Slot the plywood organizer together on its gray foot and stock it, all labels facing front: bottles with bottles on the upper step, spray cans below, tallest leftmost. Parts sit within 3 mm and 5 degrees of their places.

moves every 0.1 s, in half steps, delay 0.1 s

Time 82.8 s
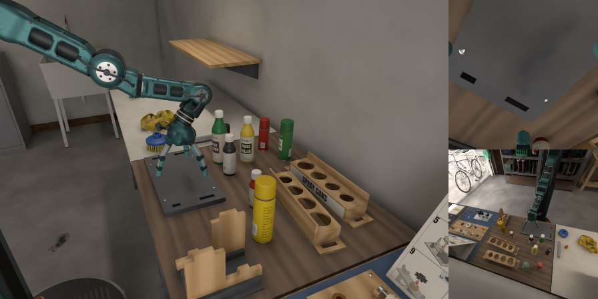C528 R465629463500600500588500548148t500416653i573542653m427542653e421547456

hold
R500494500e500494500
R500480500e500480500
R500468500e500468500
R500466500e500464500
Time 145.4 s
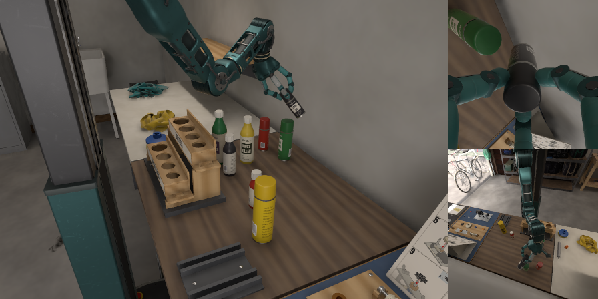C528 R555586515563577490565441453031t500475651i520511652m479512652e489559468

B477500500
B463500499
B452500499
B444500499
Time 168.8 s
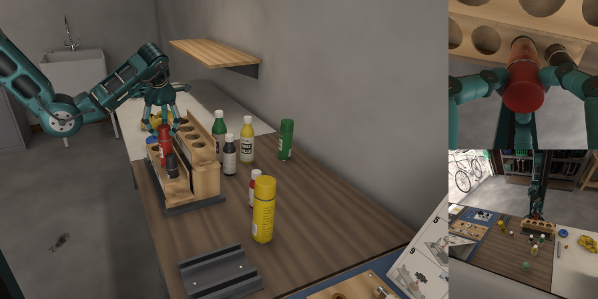C528 R451599468499600499507499400036t500474651i523513651m477513652e400568422

R500518500i475482485m526484485
R500526500i475482484
R500536500i475482484
R500536500i475482484
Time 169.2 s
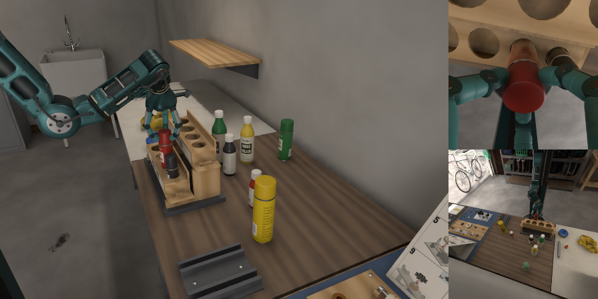C528 R452605468499600499507499400036t500474651i523513651m477513652e398569421

R500530500i475482484
R500518498i475482484
R500508498i475482484m526484484
Ri475482485m526484485
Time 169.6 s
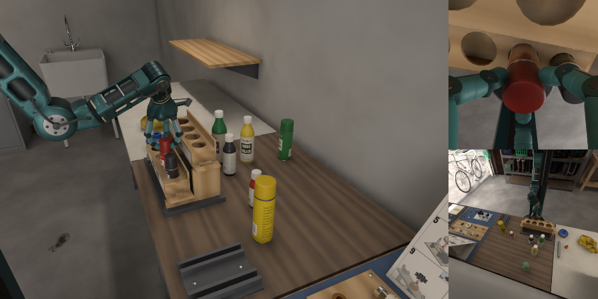C528 R452610468499600499507499400036t500474651i523513651m477513652e397569421

Ri475482485m526484485
Rt500518492i477484487m523485487
R500504500t500508497i489492495m511493495
R500506500t500499500i500500501m500500501
Rt500499500i501500500m499500500
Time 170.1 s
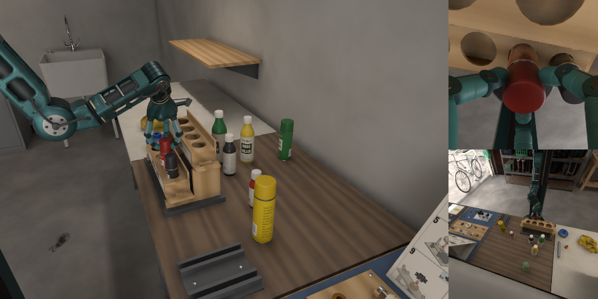C528 R452610468500600499507499400037t500474651i523513651m476514652e397569421

R500504500t500498500i501501500m499501500
R500490500t500498500i501501500m499501500
R500468500t500497500i503502500m498501500
R500444502t500490500i508505500m491505500
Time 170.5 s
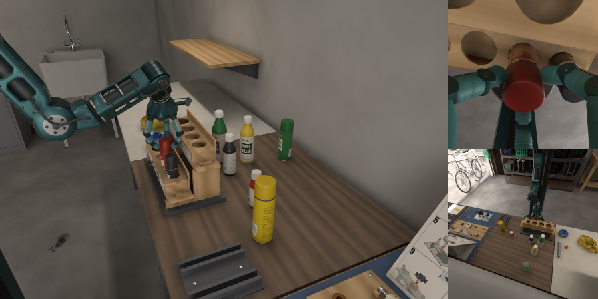C528 R452609468499600499507499400042t500471652i525515652m474515652e397569421

R501428504500502500500t500490501i509505500
R516438519504508499500
R535462540508516498500
R540480545508518498500
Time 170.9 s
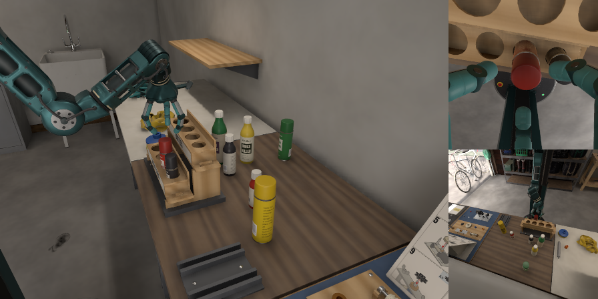C528 R454596471500600501502501400061t500461652i534519652m466520652e401567423

R532484538504516499500t500499500
R519488523502512500500
R506494507502504500500
hold
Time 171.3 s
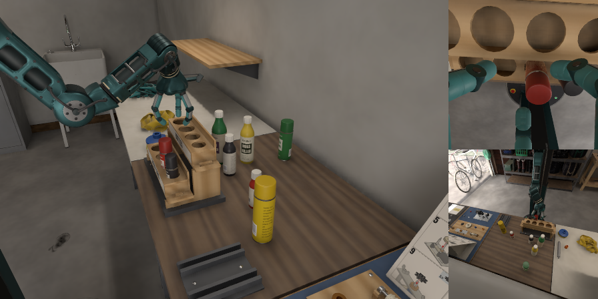C528 R460593478500600504492504400063t500460653i534520652m466520652e406563428

hold
hold
B503500500
B512500500
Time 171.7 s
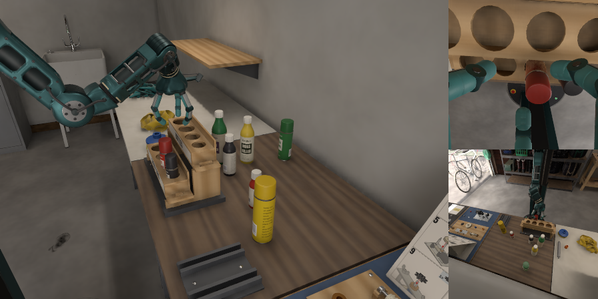C528 R460593477501600505493505400063t500460653i534520652m466520652e406563428

B522500500
B532500500
B542500500
B551500500
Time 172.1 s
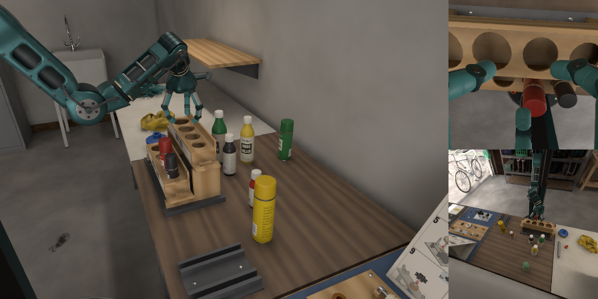C528 R469592480501600505493505400063t500460653i534520652m466520652e414563430

B557500500
R502502502 B561500499
B564500499
B567500500
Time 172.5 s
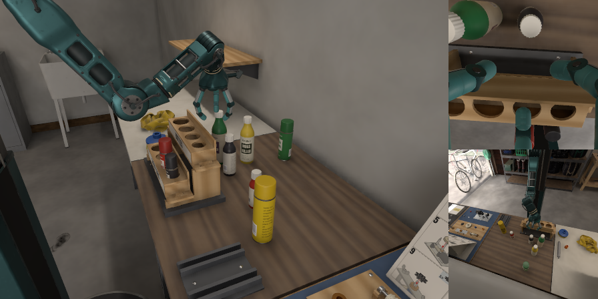C528 R495593487501600505492505400063t500460653i534520652m466520652e437563436

B566500500
B565500500
B561500499
B556500500
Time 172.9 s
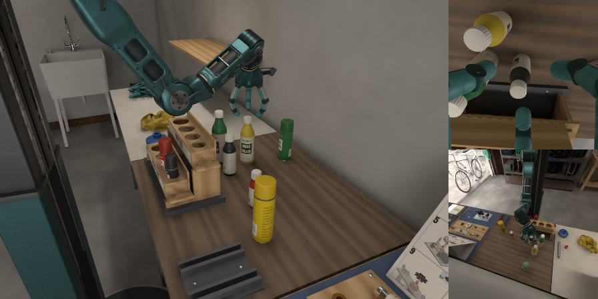C528 R523593495501600504492505400063t500460653i534520652m466520652e465563444

B549500500
B542500500
B533500500
B522500500
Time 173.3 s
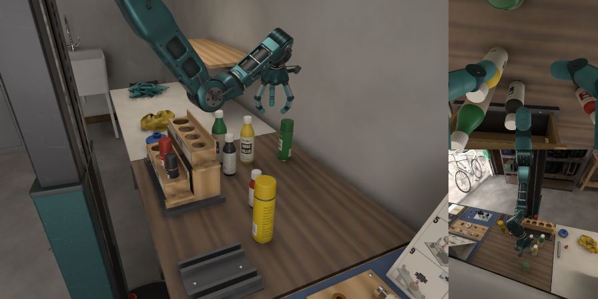C528 R543593501501600504492504400063t500460653i534520652m466520652e487563450

B511500500
hold
hold
hold
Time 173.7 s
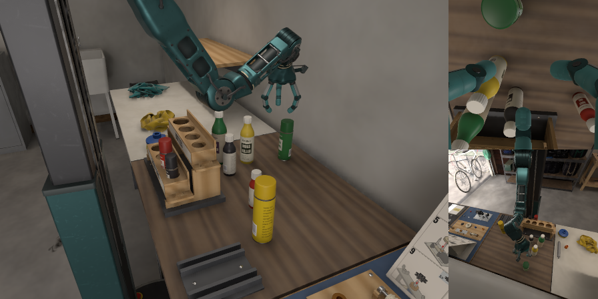C528 R547593502501600504492504400063t500460653i534520652m466520652e493563452

hold
hold
hold
hold
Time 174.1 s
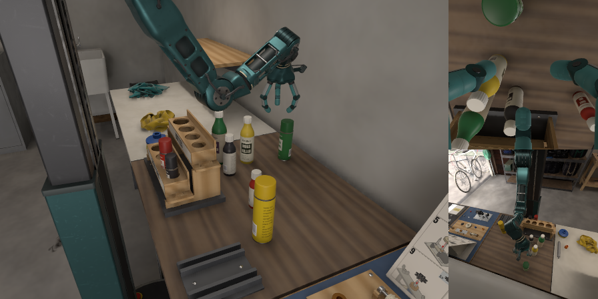C528 R547593502501600504492505400063t500460653i534520652m466520652e492563452

hold
hold
hold
R516508519502506502500t500496500i503502500m496502500
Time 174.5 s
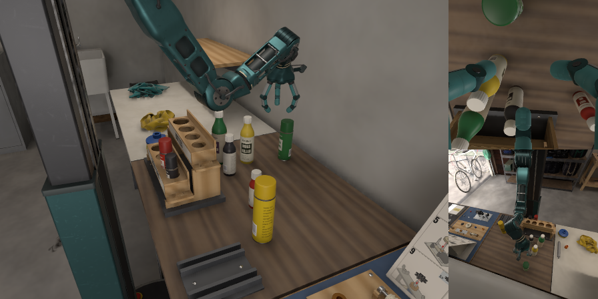C528 R546593502501600505492505400063t500460653i534520652m466520652e492563452

R533514540507514503500
R547518558511522504500
R555522566515524503500
R543530550513518503500
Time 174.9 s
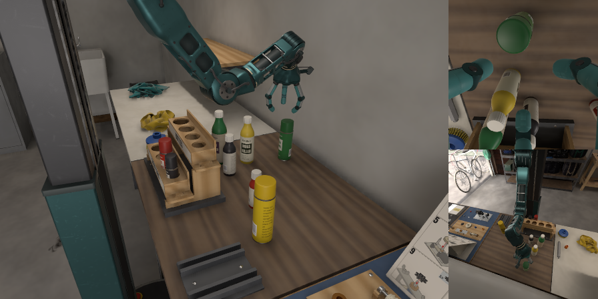C528 R554596512499599510480510402070t500456653i537521652m462522652e496560455

R524536528509512502500
R510526510
hold
R500500500
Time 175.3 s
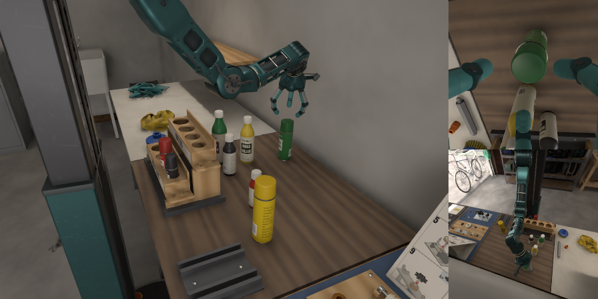C528 R559602517498599515473514405070t500456653i537522652m462522652e499557458

hold
R500502500
R500518502
R502536502502500498500
